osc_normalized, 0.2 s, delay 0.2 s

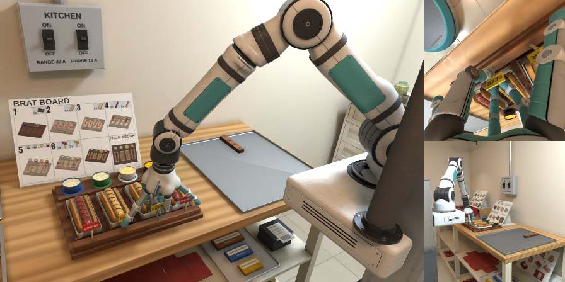R 418 440 84, 17 1 -99, 99 0 17, 16, tips 0 -16 146, 113 -36 129, 9 13 147, -9 13 147, -112 -37 130. Base. Camera -286 757 688, 74 -51 -44, -53 -84 9

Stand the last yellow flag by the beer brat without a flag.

[0.001, 0.000, 0.205, -0.006, 0.048, 0.001, 0.56, 0.000, -0.045, 0.000, 0.000, 0.000, 0.000, 0.025, 0.034, -0.001, -0.025, 0.035, 0.000, 0.000, 0.000, 0.000, 0.000, 0.000, 0.000]
